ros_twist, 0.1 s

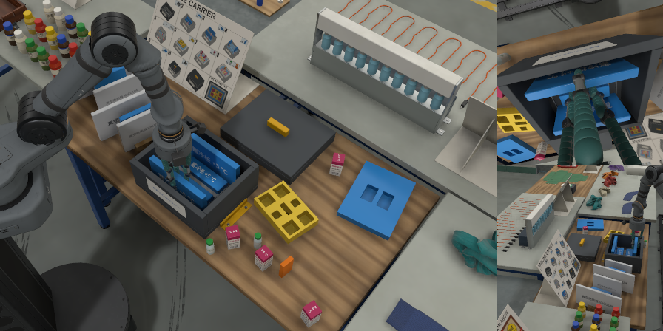R 485 32 121, 0 0 -100, -87 50 0, 31. Base. Camera 376 -831 1345, 21 55 -81, 94 -33 2

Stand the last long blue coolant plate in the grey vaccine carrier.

twist: {linear: {x: 0.003, y: 0.000, z: -0.018}, angular: {x: 0.00, y: 0.00, z: 0.00}}
gripper: {position: 0.023}
cmd_vel: {linear: {x: 0.000, y: 0.000}, angular: {z: 0.00}}
